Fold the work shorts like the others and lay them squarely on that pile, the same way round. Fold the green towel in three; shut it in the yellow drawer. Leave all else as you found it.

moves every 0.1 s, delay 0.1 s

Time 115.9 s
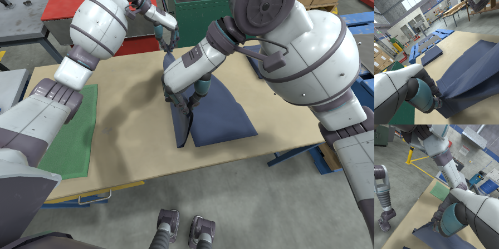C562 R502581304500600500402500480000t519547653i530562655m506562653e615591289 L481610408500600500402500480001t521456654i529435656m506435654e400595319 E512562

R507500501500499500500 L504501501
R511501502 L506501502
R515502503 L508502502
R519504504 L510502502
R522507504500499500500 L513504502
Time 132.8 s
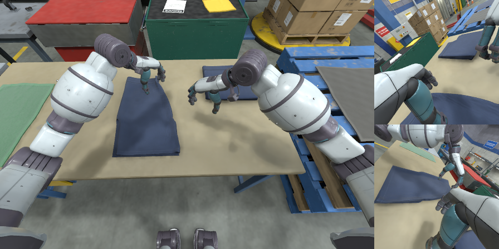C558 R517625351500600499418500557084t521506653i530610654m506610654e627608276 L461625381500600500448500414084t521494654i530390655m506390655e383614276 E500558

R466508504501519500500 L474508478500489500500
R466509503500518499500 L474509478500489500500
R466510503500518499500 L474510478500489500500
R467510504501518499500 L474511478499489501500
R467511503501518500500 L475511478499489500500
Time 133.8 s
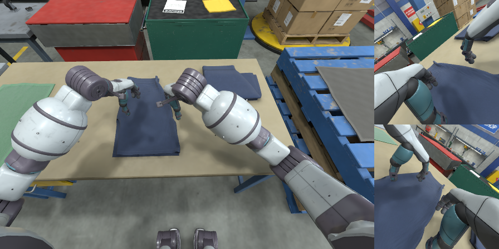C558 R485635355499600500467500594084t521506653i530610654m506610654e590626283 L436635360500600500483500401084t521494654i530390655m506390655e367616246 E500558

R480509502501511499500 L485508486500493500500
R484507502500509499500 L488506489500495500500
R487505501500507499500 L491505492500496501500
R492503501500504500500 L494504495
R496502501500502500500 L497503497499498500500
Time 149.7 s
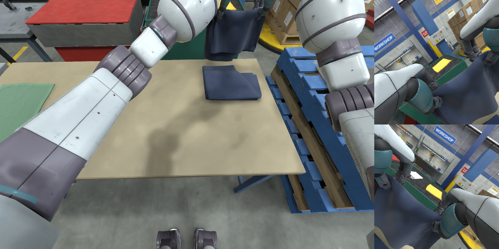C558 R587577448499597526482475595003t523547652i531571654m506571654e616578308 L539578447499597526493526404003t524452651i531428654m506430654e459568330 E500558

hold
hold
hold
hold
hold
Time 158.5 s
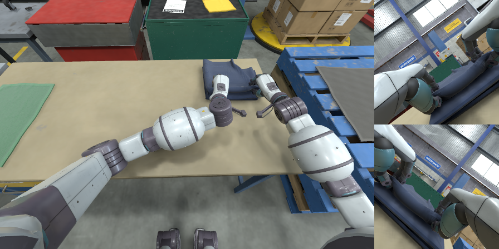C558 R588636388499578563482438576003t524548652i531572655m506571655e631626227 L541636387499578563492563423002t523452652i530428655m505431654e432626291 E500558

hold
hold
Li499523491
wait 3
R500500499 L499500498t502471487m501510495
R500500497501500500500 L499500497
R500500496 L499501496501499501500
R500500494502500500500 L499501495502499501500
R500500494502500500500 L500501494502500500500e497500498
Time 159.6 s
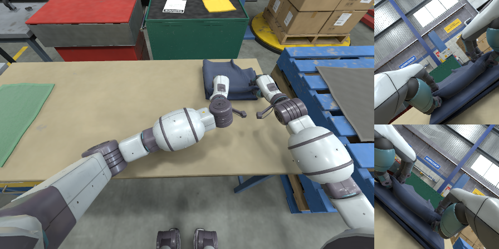C558 R588636387498577564482437575003t524548652i531572655m506571655e631626225 L541636386498577564492564423001t523452652i529428655m505431654e432626290 E500558

R500501494502500500500 L499500494502500500500
R500500495502500500500 L499500494502500500500
R500502494502500500500 L499501494502500500500
R501500495 L499501495
R501500496501500500500
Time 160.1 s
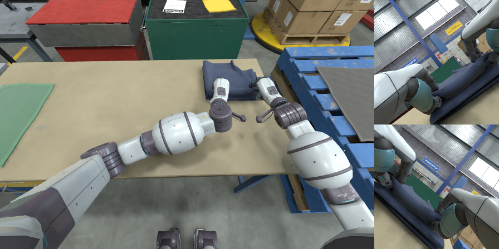C558 R588637384498575567482434573003t524548652i531572655m506571655e629628221 L541637383499575567492566426001t523452652i529428655m505431654e430627289 E500558

L500501498
L500500499500499501500
R500500500
hold
L499500500500500500500
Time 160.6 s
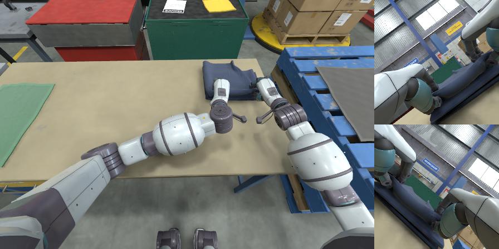C558 R588637384498574567482434573003t524548652i531572655m506571655e629628220 L541637383498574567492566426001t523452652i529428655m505431654e431627289 E500558

hold
Rt501524490i498481492m501491495 Lt502476490i500519492m502507497
R501499499t499505497i499497497m500504498 L500499499t500495497i500503497m501495500
R501498499t498483501i499515500m500517500 Lt499517501i500485500m501481501
R500497499t498475501i500520500m500516499 L500498498t498525501i500481500
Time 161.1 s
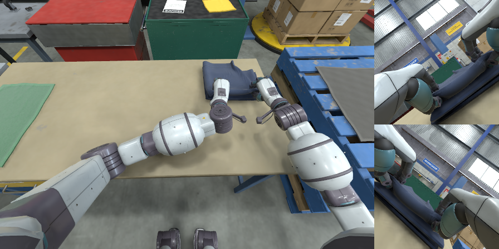C558 R588637384498574567482434573009t523546651i530574654m506576654e629628220 L541636383498574567492567426008t523454652i530426654m506425654e431627289 E500558

R500497499t498473501i499522500m500519500 L500498498t498528501i500478500m500481500
R500497499t499484501i500511500m500510500 L500497499t499516501i500489500
R500500499t500488501i500503500 Lt500512501i500496500
R500500499t500491501 L500499500t500502500i500501500m500499500
R500500499 L500498499t500498500
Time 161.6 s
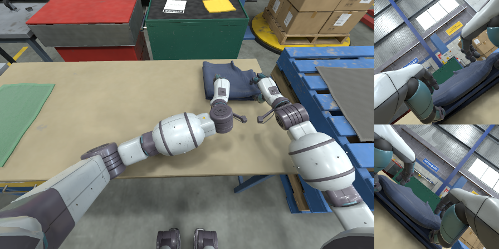C558 R588635383498574567482434573049t521524653i530594655m506594654e629628220 L540635382498574567492566426053t521480653i530406655m506407654e430627289 E500558

R500500499t501492501 L500497499t500497500
R500499499m500499500 L500498499
Rt501496500 L500498499
R500498500t500504500 L500498499
R500498499t500506500 L500497499
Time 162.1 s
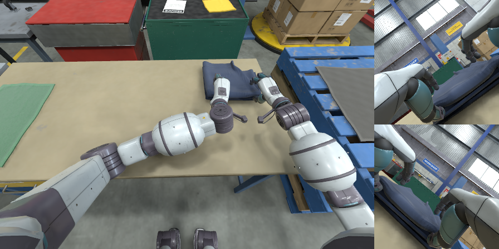C558 R588634383498574567482434573055t522517653i530593655m506593654e630627220 L540634381498574567492566426050t521478653i530407655m506407654e430627289 E500558

R500497499
R500497499 L500497499
R500498498 L500498498
R500498495 L500497495e498499501
R500497492 L500498492e498500500
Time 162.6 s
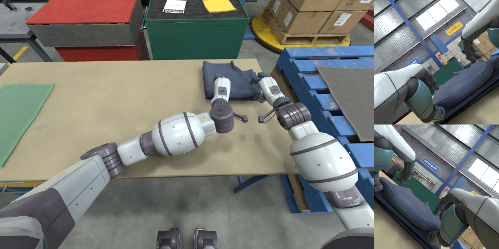C558 R588633382498574567482434573050t522522654i530593655m506593654e630627219 L540633380498574567492566426050t521478653i530407655m506407654e430627289 E500558

R500496489 L500497490e498501499
R500495487 L500496487
R499494485499500500500 L500493485499500500500
R500489484497500499500 L500490483497500500500
R500487482496500499500 L500486482496500501500
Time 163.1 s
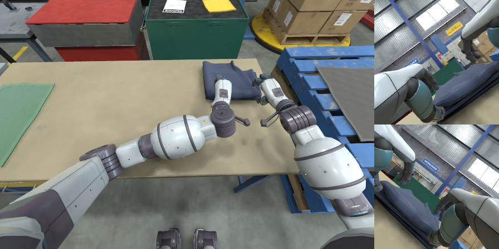C558 R588630375499575566482435574050t522522654i530593655m506593654e632625214 L540630374498575566492565425050t521478653i530407655m506407654e429628287 E500558

R500483481495500499500 L500483481494500501500e503498503
R499481481494500499500 L501481481493500501500e504497505
R500478482493500498500 L500478482493500501500e507497506
R499478483492500498500 L500478483492500501500e509498505
R500478485492500498500 L500478485493500501500e510497506
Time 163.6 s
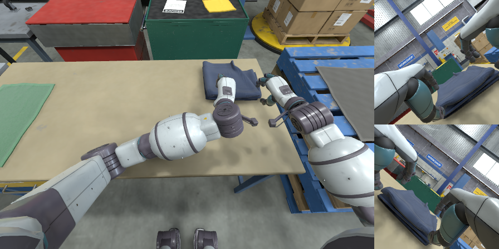C558 R588621365501582557480444580050t522522654i530593655m506593654e642616212 L540620364497582557491556418050t521478653i530407655m506407654e432627289 E500558

R500479487494500499500 L501479486494500501500e511496506
R500484490495500499500 L501484489495500501500e509497506
R500488493496500499500 L500487493496500500500
R500492496 L500492496
hold
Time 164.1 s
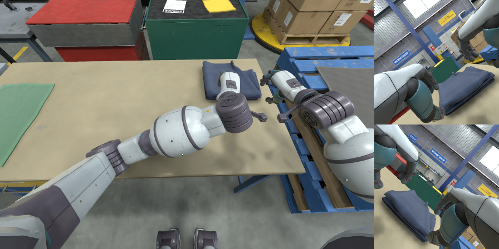C558 R588613360503586551480451585050t522522654i530593655m506593654e648609215 L540613359497586550490550414050t521477653i530407655m506407654e435626291 E500558

R500499500
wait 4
B500502500
B499504500
B499506500
B498507500
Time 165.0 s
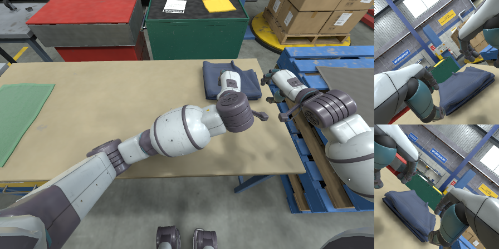C558 R587613360502586551480451585050t522522654i530593655m506593654e648609214 L540613359497586550490550414050t521478653i530407655m506407654e435626291 E500558

B498509500
B498511500
B498513500
R499500500 B497514500
B497516500
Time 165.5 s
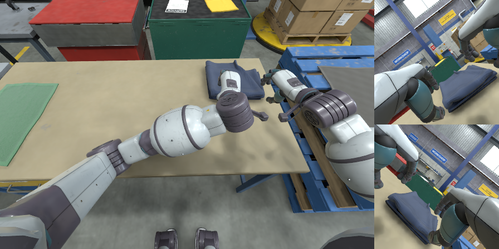C558 R587613360502586551480451585050t522522654i530593655m506593654e648609214 L540613359497586550490550414050t521478653i530407655m506407654e435626291 E500558

B497517500
B497519500
B496520500
B496522500
B495524501
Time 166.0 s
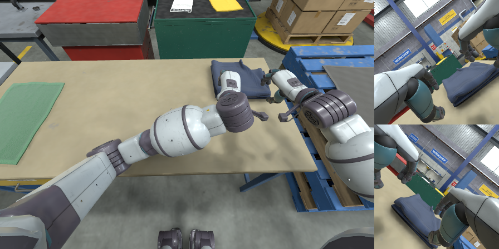C558 R587613360502586551479451585050t522522654i530593655m506593654e647609214 L540613359497586550490550414050t521478653i530407655m506407654e434626291 E500558

B495525501
B495526500
B495528500
B494529500
B494530500
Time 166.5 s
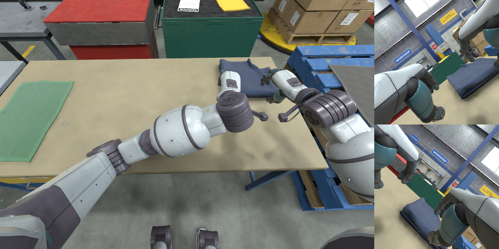C558 R587613360502586551480451585050t522522654i530593655m506593654e647609214 L540613359497586550490550414050t521478653i530407655m506407654e434626291 E500558

B494532500
B494533500
B494534500
B493535500
B493536500
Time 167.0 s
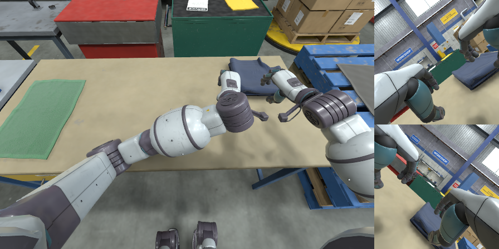C558 R587613360503586551479451585050t522522654i530593655m506593654e647609214 L540613359497586550490550414050t521478653i530407655m506407654e434626291 E500558

B493537500
B493538500
B493539501
B492540501
B492540500
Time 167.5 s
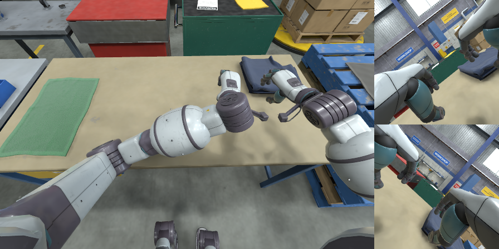C558 R587613360503586551479451585050t522522654i530593655m506593654e646609214 L540613359497586550490550414050t521478653i530407655m506407654e433626291 E500558

B492541500
B492542500
B492543500
B492543500
B492543500
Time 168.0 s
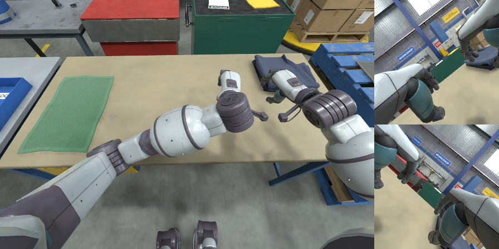C558 R587613360503586551479451585050t522522654i530593655m506593654e646609214 L540613359497586550490550414050t521478653i530407655m506407654e433626291 E500558

B492543501
B492544500
B491544500
B491545500
B491545501
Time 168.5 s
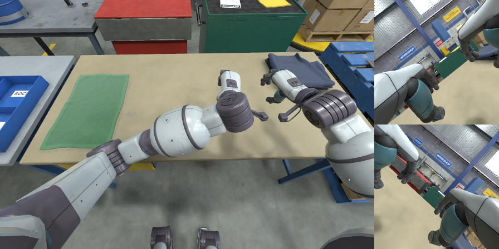C558 R588613360503586551479451585050t522522654i530593655m506593654e646609214 L540613359497586550490550414050t521478653i530407655m506407654e433626290 E500558

B492545500
B492544500
B492544500
B491544501
B491544500
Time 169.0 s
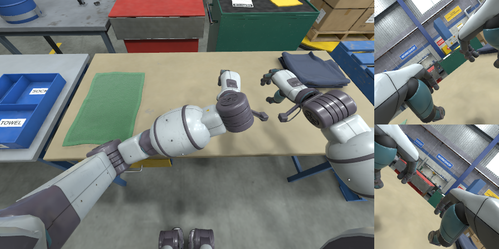C558 R587613360503586551479451585050t522522654i530593655m506593654e646609214 L540613359497586550490550414050t521478653i530407655m506407654e433626291 E500558

B492544500
B492544500
B492543501
B492542500
B492542500
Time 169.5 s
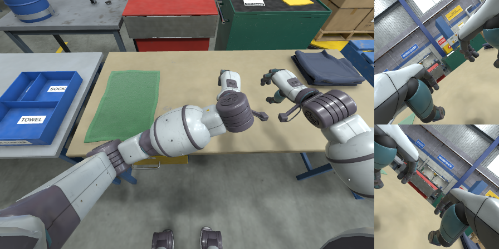C558 R588613360503586551479451585050t522522654i530593655m506593654e646609214 L540613359497586550490550414050t521478653i530407655m506407654e433626291 E500558

B492542500
B492541500
B492540500
B492539500
B493538501
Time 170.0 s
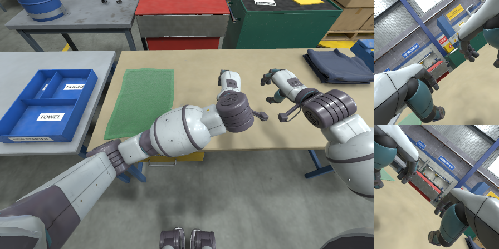C558 R588613360503586551479451585050t522522654i530593655m506593654e647609214 L540613359497586550490550414050t521478653i530407655m506407654e434626291 E500558

B493537500
B493536500
B493536500
B494535501
B494533500
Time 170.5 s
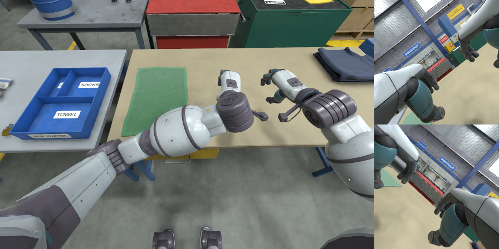C558 R587613360503586551479451585050t522522654i530593655m506593654e647609214 L540613359497586550490550414050t521478653i530407655m506407654e434626291 E500558

B494532500
B494531500
B494530500
B494528500
B495527500
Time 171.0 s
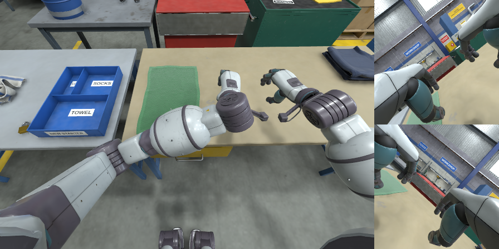C558 R588613360503586551479451585050t522522654i530593655m506593654e647609214 L540613359497586550490550414050t521478653i530407655m506407654e434626291 E500558

B495525500
B496524500
B496522500
B496521501
B496520500
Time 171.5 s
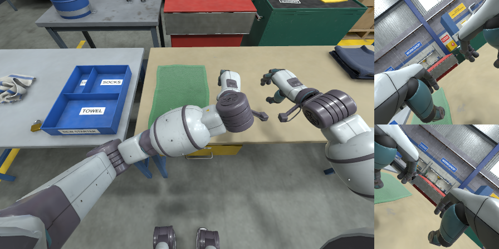C558 R588613360503586551479451585050t522522654i530593655m506593654e648609214 L540613359497586550490550414050t521478653i530407655m506407654e434626291 E500558

B497518500
B497516500
B497515501
B497513500
B498512500
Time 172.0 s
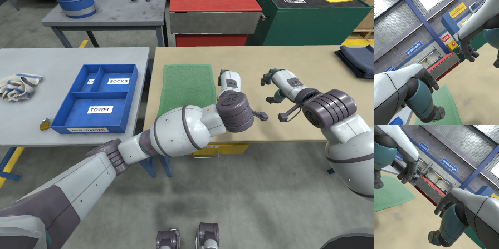C558 R587613360503586551479451585050t522522654i530593655m506593654e648609214 L540613359497586550490550414050t521478653i530407655m506407654e435626291 E500558

B498510500
B499508500
B499506500
B499504500
B499503500
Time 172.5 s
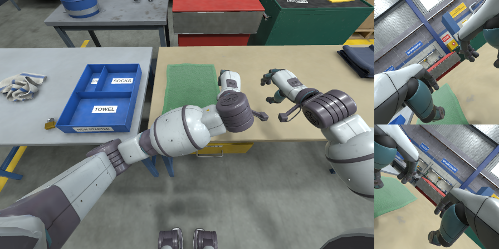C558 R588613360503586551479451585050t522522654i530593655m506593654e648609214 L540613359497586550490550414050t521478653i530407655m506407654e435626291 E500558

hold
hold
hold
hold
R497501499499500500500t500503500i500497500m500498500 L496501499499500500500t500497500i500503500m500503500
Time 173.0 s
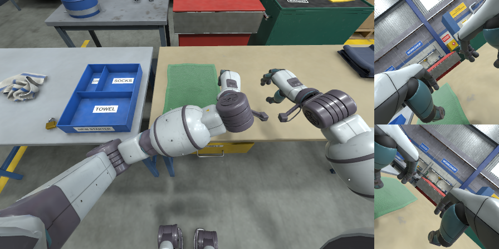C558 R587613360503586551479451585050t522522654i530593655m506593654e648609215 L540613359497586550490550414050t521478653i530407655m506407654e435626291 E500558

R493502497498501500500t500507499i500496500 L490502497498500499500t501493499i500504500m500502500
R485503494496502500500t500501500i500499500m500499500 L479504494496500499500t500499500i500501500m500500501
R479505491494502501500t500503499i500498500m500499500 L469506492494499499500t500497500i500502500m500501500e474503489
R472508488492503501500t500499500i499500500 L459509490492499498500t500501500i500499500m500501500e466503486
R469510487491504501500i500499500 L454510489491498498500i500501500e461503483
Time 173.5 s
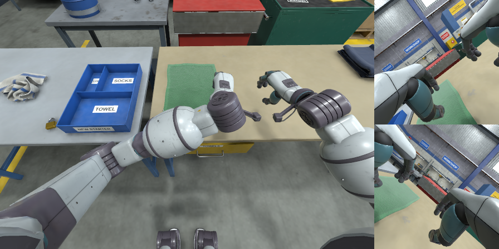C558 R581615357503589545482456588043t522527653i530590655m506591654e645613219 L531615356498589545492545411044t522474653i530410655m506409654e425627287 E500558

R466512486491504501500 L452513488490498498500i500499500e460503479
R466512487491504501500 L452513488490498498500e460501478
R466517487490504501500 L454516488490498498500e460500476
R467519487489504501500 L455518488490498499500e461499476
R466520488490503502500 L457521488490498499500e462497475
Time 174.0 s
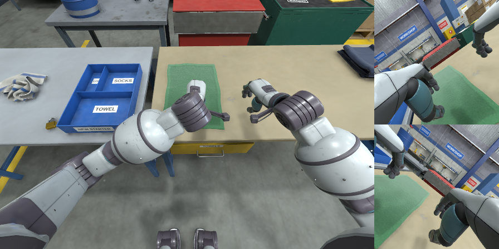C558 R565622350504595530489470595043t522526653i530590655m506590654e633624228 L508622349501596529496529405044t522474653i530409655m506410654e405628275 E500558

R466523488490504502500 L458524488490498500500i500501500e462496474
R466526488490504502500 L459526488490498500500e464495474
R467527489490504502500 L461527489490498500500e466494474
R470527490490503502500 L465527490491498500500e470494477
R474523492492503501500 L471523492493498500500
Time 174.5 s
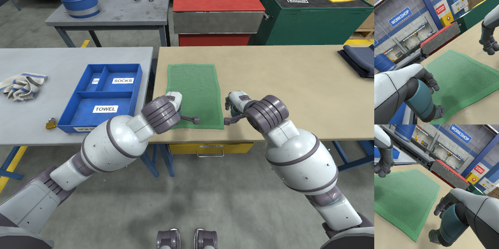C558 R548635343501599513497487599043t522526653i530590655m506590654e618634234 L487635343501599513499513401044t522474653i530410655m506410654e387625262 E500558

R482517494494502501500 L480517494495499501500
R489510496497502501500 L488510497497500501500
R496504498 L495504498498500500500
hold
R500500500
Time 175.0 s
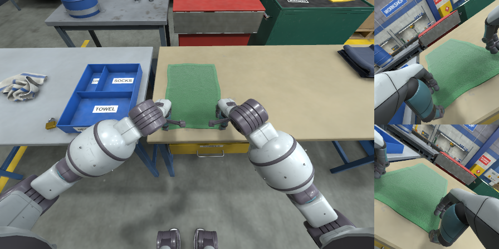C558 R541641340500600506500494600043t522526653i530590655m506590654e612637234 L479641340500600506500506400044t522474653i530410655m506410654e382624258 E500558

hold
hold
R500502500 L500502500
R500504500 L500504500
R500508500 L500508500
R500510501 L500510500
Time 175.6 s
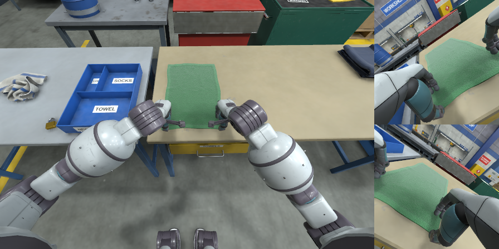C558 R541642341500600506500494600043t522526653i530590655m506590654e612637233 L479642340500600506500506400044t522474653i530410655m506410654e382624257 E500558

R500512501 L500512500
R500511500 L500511500
R500509500 L500509500
R500506500 L500506500
hold
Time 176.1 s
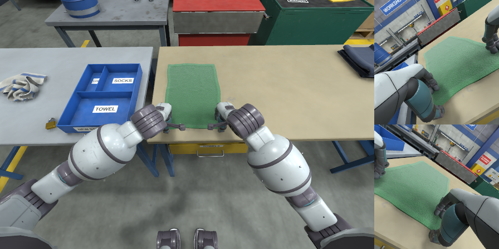C558 R541646341500600506500494600043t522526653i530590655m506590654e612638232 L479647340500600506500506400043t522474653i530410655m506410654e382625256 E500558

L500503501
hold
Rt499498501 Lt499501501
Ri500501500
Rt500502500i500497500m500497500 Lt500498500i500503500m500503500
R500505502t500504500i500495500m500495500 L500503502t500495500i500505500m500504500
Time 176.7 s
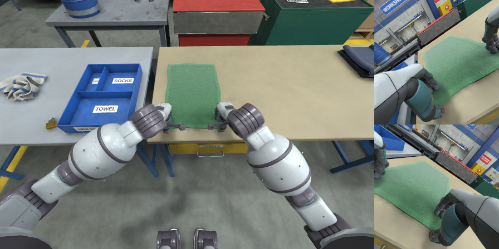C558 R541646341500600506500494600042t522527653i530590655m506590654e612638232 L479647340500600506500506400043t522474653i530411655m506410654e382625256 E500558

R500504504 L500503504m500504500
R500504505i500495500m500495500 L500503505i500505500m500504500
R500504505t500505500i500495500m500495500 L500503505t500495500i500505500m500504500
R501504504t500505500i500495500m500496500 L500503504t500495500i500505500m500504500
R501504504t500506500i500495500m500495500 L500503504t500494500i500505500m500504500
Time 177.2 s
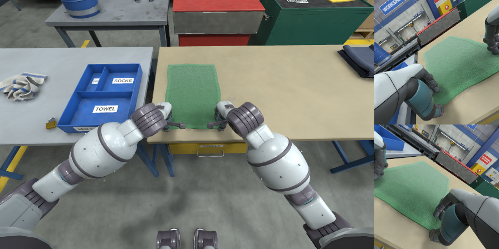C558 R541646342500600506500494600033t521529654i530582655m506582654e612638233 L479647342500600505500505400032t521470654i530418655m506417654e383625257 E500558

R501504505t500506500i500495500m500495500 L500503504t500494500i500505500m500504501
R500504505t500506500i500495500 L500503505t500494500i500505500m500504501
R500503505t500507500i500495500m500495500 L500503505t500494499i500506500m500505500
R500503504t500507499i500495500m500495500 L500503504t500493500i500506500m500506500
R501503505t500507499i500494500 L500503504t500493500i500506500m500505500
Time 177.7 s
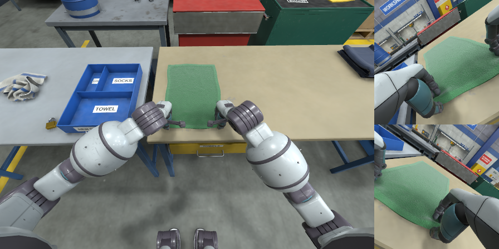C558 R541646344500600506500494600019t521535654i530574655m506575654e611638234 L479647343500600506500506400018t521464653i530426655m506424654e383625257 E500558

R501503504t500507499i500494500m500495500 L499502504i500506500m500505500
R500502504t500505500i500494500m500496500 L499503504t500493500i500506500m500505500
R500502504t500505500i500494499m500496500 L500503504t500492499i500507499m500505500
R500502504t500506500i500493499m500495500 L500503504t500491499i500508499m500505500
Rt500508499i500493499 Lt500495499i500504499m500506500
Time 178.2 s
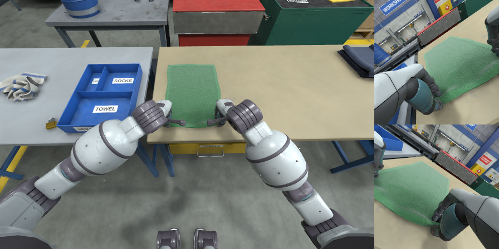C558 R540646346500600506500494600010t521538654i530568655m506569654e611638235 L479646345500600506500506400009t521461655i530431656m506431655e384625258 E500558

Rt500504499i500499499m500496500 Lm500506500
Rm500495500 Lm500506499
R501503501m500495500 Lt501489497i500506498m500502498
Rm500495500 Lt501482495i500510496m500503497
Rt501510498i500496499m500500499 Lt502475493i499515495m500505497
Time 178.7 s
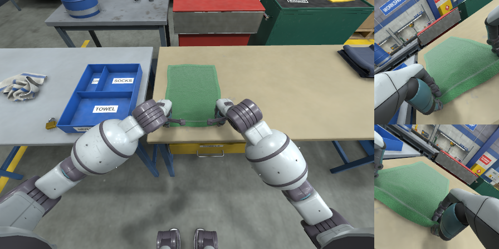C558 R541646346500600507500493600005t521539654i530567654m506563655e611638235 L479646345500600506500506400006t521460654i530432655m506435654e384625258 E500558

Rt502517496i499492498m500498498 Lt503474492i499516494m500506497
Rt503523493i499488496m500496497 Lt503475492
Li499515494
Rt502521493i500488495 L499502501
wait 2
R501501501m501494497
R501500501 L500500501
R501498502499500500500 L500498502e499497505
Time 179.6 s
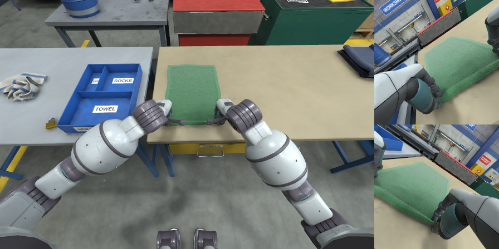C558 R540646346500600507500493600001t521543653i531565654m506564654e611638235 L479647345500600506500506400001t518457654i531434655m505436654e384625258 E500558

R501495503 L499495504e499496506
R500492504 L499491505e500496507
R500489505 L500488505
R500487506499500500500 L500486506499500500500
R501485508 L500484508
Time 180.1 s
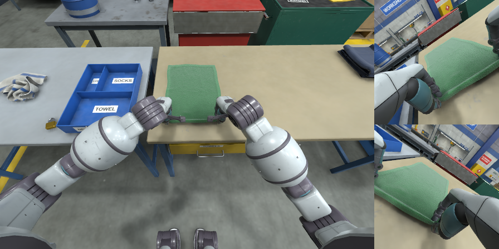C558 R541642347500600506500494600001t521543653i531565654m506564654e610637240 L479643347500600506500506400001t518457654i531434655m505436654e384623262 E500558

R500484511498500500500 L499483511498500500500
R500483513 L500482513
R500482516498500500500 L500482515498500500500
R501482517497500500500e497492528 L499482516497500501500
R500481519497500500500 L499482519497500500500
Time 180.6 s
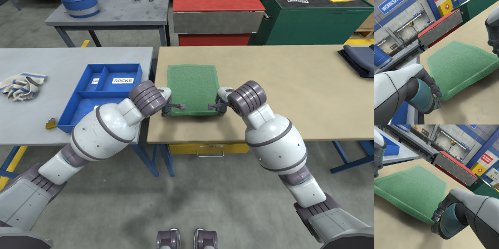C558 R541634353500600503500497600001t521543653i531565654m506564654e607635251 L479634353500600503500503400001t518457654i531434655m505436654e387621270 E500558

R500482521497500500500 L500483521497500500500
R500484522497500500500 L500485521497500500500
R500485522497500500500 L499485522497500500500e507489522
R500487523497500500500t502521493 L500486523497501500500
R500488523497500500500 L500488524497501500500
